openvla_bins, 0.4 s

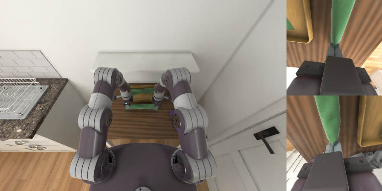R 111 91 880, 0 61 79, -1 -79 61, 7. L -125 87 881, 0 62 78, -1 78 -62, 6. Base. Head 0 52. Camera 844, 0 -61 -79

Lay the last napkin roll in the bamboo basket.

128 128 128 128 128 128 12 128 128 128 128 128 128 9 128 120 128 128 128
